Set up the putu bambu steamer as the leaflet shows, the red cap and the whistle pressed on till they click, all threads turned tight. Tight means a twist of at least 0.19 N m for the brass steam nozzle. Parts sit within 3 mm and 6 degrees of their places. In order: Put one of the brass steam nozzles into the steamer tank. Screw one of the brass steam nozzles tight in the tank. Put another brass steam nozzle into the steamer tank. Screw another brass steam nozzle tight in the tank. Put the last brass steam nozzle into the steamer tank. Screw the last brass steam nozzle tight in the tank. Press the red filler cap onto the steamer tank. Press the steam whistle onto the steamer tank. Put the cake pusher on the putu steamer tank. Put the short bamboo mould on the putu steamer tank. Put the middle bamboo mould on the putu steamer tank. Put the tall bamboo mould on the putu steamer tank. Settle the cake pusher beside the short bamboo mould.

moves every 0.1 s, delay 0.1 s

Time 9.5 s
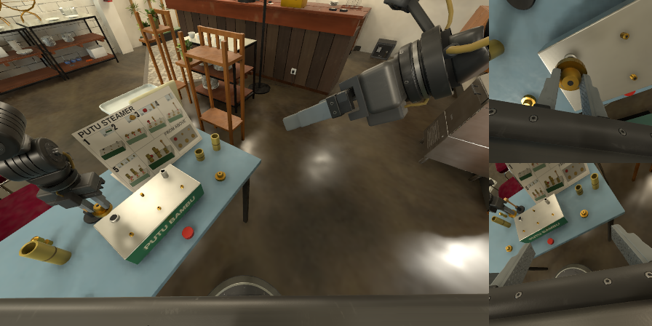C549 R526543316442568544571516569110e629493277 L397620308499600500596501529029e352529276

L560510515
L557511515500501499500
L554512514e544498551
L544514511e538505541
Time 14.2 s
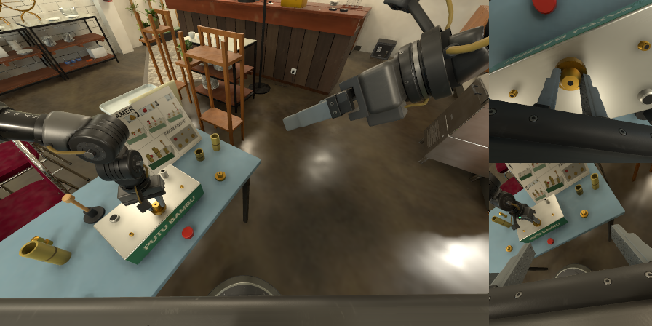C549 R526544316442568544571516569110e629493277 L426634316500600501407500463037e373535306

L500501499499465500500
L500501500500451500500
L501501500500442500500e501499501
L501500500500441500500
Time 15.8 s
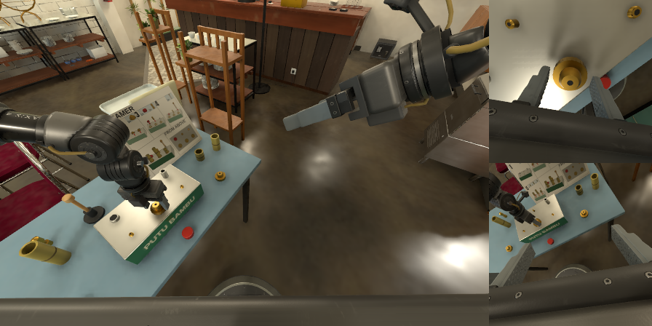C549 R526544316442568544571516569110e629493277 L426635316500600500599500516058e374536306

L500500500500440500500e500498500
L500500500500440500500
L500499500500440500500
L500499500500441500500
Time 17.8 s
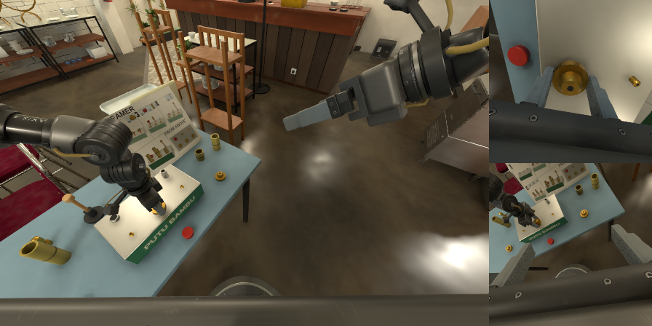C549 R526544316442568544571516569110e629493277 L425637316500600500441499581047e373538307

L501501499499562500500
L501501499500562500500
L502501499499562500500e500499501
L502501499499562500500
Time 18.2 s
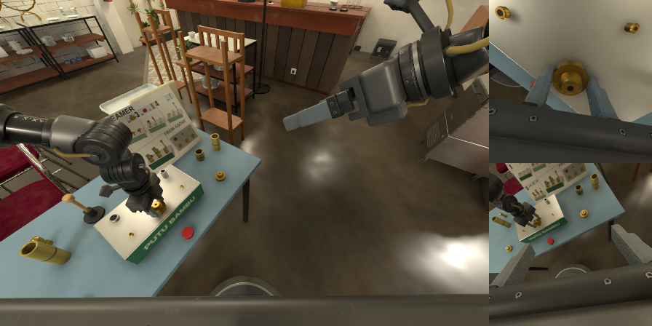C549 R526544316442568544571516569110e629493277 L425637316500600501519500598047e374538307

L502501499499562500500
L501501498499562500500e502499501
L501501498499563500500
L501501498499563500500
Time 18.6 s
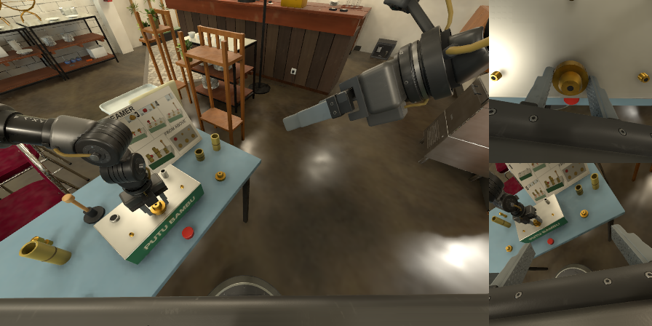C549 R526544316442568544571516569110e629493277 L426637316500600501590500544047e374537307

L501501498499562500500
L501501498499562500500e501499501
L501501498499562501500
L501501498500562501500
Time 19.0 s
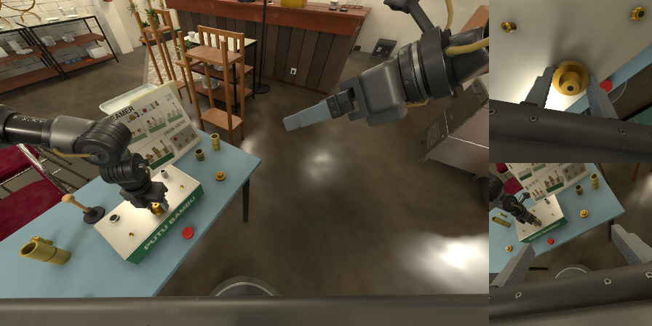C549 R526544316442568544571516569110e629493277 L426637316500600500597500474047e374537307

L500501498500562501500e503499502
L500500498500563500500
L500500498500562500500
L500500498500562500500
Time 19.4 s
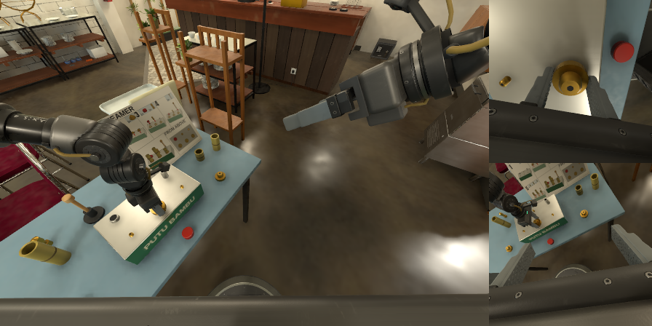C549 R526544316442568544571516569110e629493277 L426637316500600500547500412047e374538307

L500500499500562501500e503498502
L500500499500563501500
L500500499500563500500
L500500499500562500500e501499500
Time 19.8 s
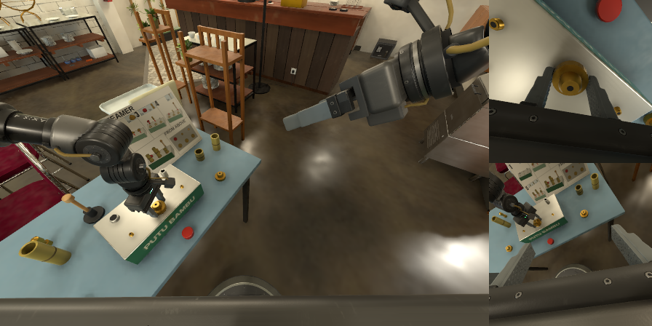C549 R526543316442568544571516569110e629493277 L426637316500600500457500410047e374537307

L500500499500561500500
L500500499500557500500
L500500499500538500500
hold
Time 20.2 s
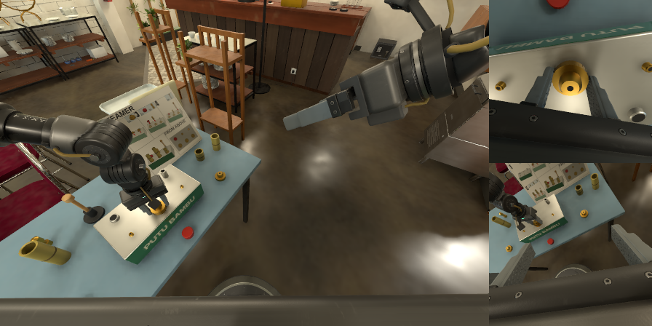C549 R526543316442568544571516569110e629493277 L426637316500600500410500457047e374537307

hold
hold
L500500500500492500511
L500500500500482500500
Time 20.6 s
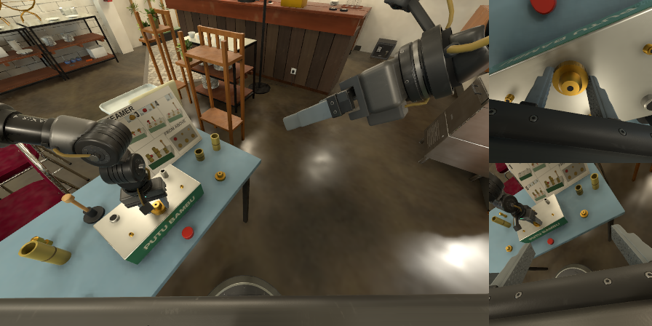C549 R526543316442568544571516569110e629493277 L426637316500600500407500463047e374537307

L500500500500464500500e502498501
L500500500500450500500
L500500500500442500500
L500500500500441500500
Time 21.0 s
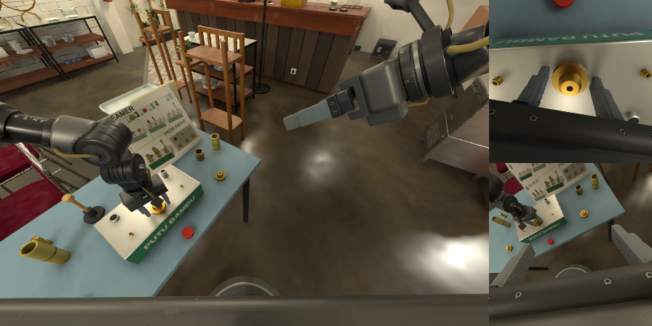C549 R526543316442568544571516569110e629493277 L426637316500600500437500422058e374537307

L500500500500440500500e502499501
L500499500500440500500
L500499500500440500500
L500500500500439500500
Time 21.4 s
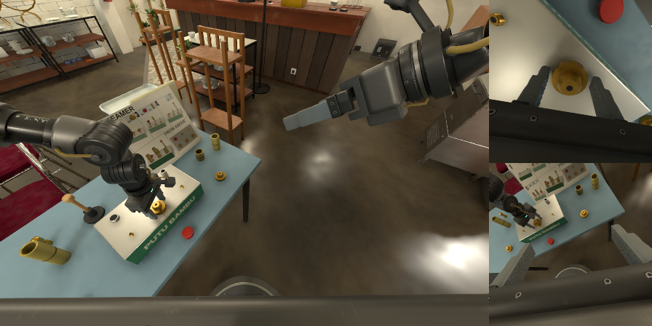C549 R526544316442568544571516569110e629493277 L426637316500600500512500401058e374538307

L500500500500440500500e500499500
L500500500500440500500
L500500500500440500500
L500500499500440500500e501500500
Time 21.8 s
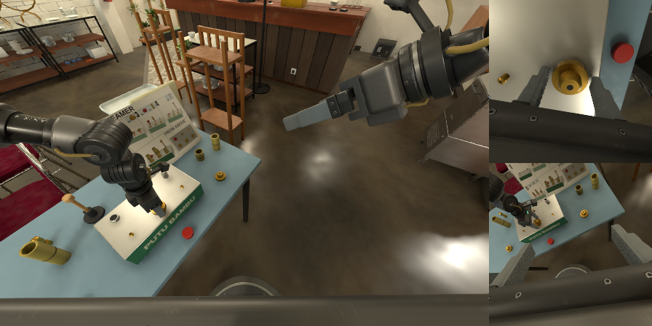C549 R526544316442568544571516569110e629493277 L426637316500600500580500440058e374538307

L500500500501440500500
L500500500501440500500
L500500500500440500500
L500500500500440500500e502500501
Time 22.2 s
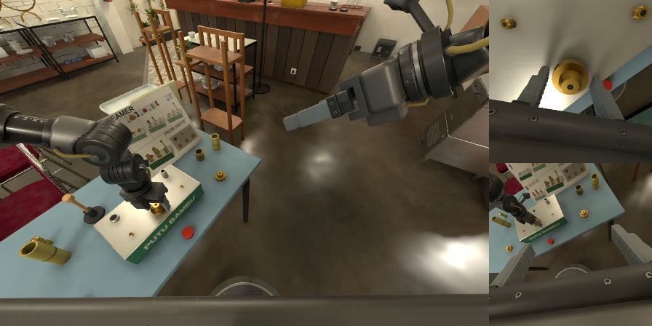C549 R526544316442568544571516569110e629493277 L426637316500600500599500517058e373538307

L500500500500441500500
L500500500500440500500
L500499500500440500500e500499500
L500500500500440500500
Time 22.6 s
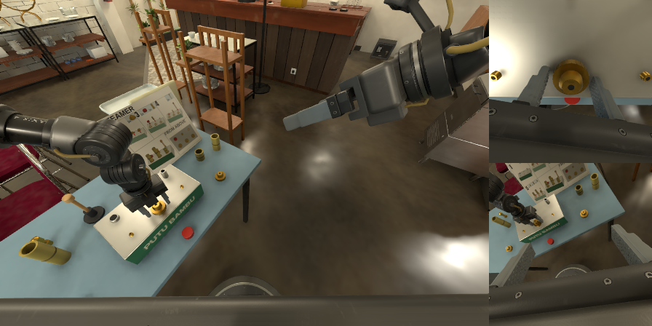C549 R526544316442568544571516569110e629493277 L426637316500600500557500582058e373538307

L500500500500440500500
L500500500500441500500e502498501
L500500500500440500500
L500500500500440500500
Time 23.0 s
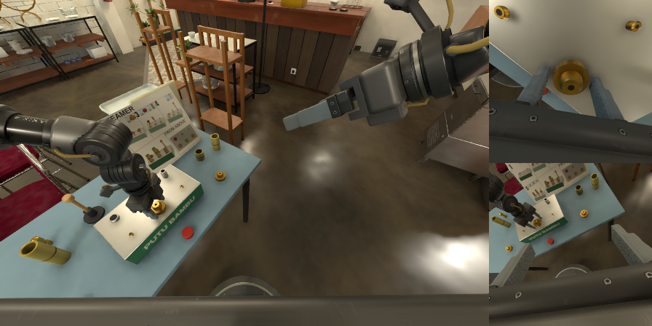C549 R526544316442568544571516569110e629493277 L426637316500600500471500596058e374538307

L500500500500440500500
L500500500500442500500e499499500
L500500499500456500500
L500500499500472500460
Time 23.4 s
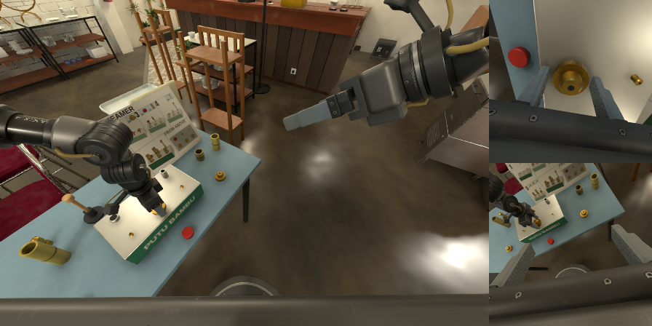C549 R526544316442568544571516569110e629493277 L426637316500600500417500556058e374538307

L501500500500495500460
L500501500500514500460
L501501500500535499490
L501501500500550499490e500501499
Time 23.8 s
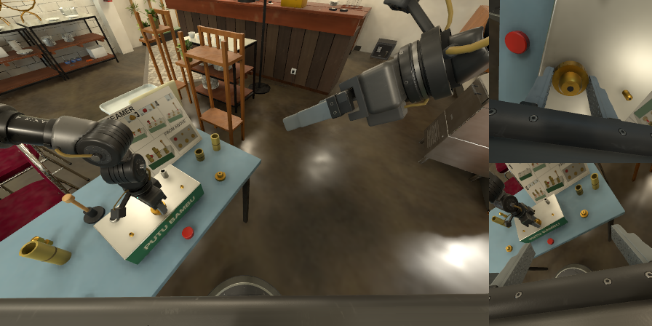C549 R526544316442568544571516569110e629493277 L426638316499600500416499554047e374539307

L501501500500559500490
L501501499499562500500
L502501499499563500500e500499501
L502501499499563500500
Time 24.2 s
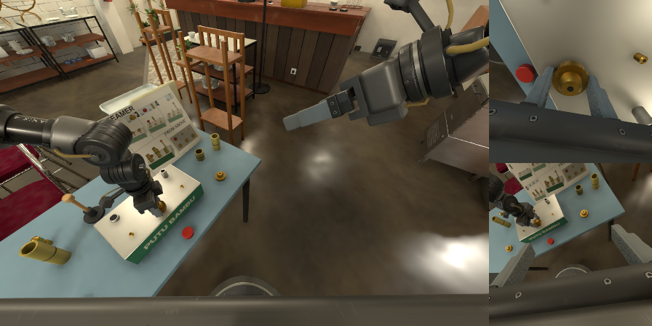C549 R526543316442568544571516569110e629493277 L426637316500600500487499599047e374538307

L502501499499562500500
L502501499499562500500e500499501
L502501498499562500500
L502500498499563500500
